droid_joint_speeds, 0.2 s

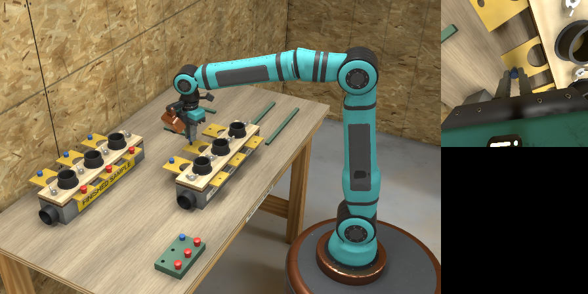R joints -11 2 102 0 76 -60, 664 121 114, 0 0 -100, -95 32 1, 17. Base. Camera -120 1549 1157, 35 -75 -56, -91 -42 -1

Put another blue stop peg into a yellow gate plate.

[0.00, 0.02, 0.08, 0.00, -0.09, -0.01, 1.00, 0.000, 0.000, 0.00]
